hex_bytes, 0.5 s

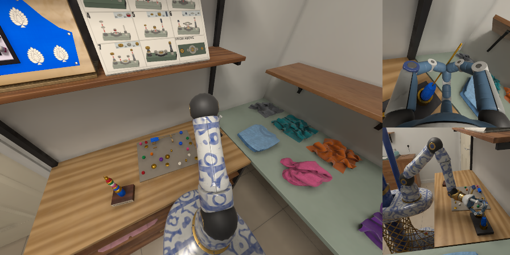R 178 555 674, 43 3 90, 90 2 -43, 0, tips 0 -9 132, 6 4 132, -6 4 133. Base. Camera 1501, 0 69 72, 100 0 0

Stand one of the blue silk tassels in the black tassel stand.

76B8048048017F4819FFF800800800800800800800800800800800800
